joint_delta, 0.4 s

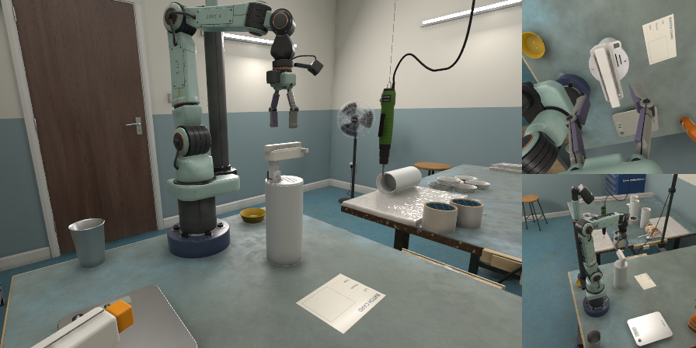R joints -9 -11 17 116 -12 74 -53, 210 128 336, 0 0 -100, 100 0 0, 52. Camera 702 -305 364, -78 58 -22, 60 80 -2

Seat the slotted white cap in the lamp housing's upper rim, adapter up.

R491497485469474536520500
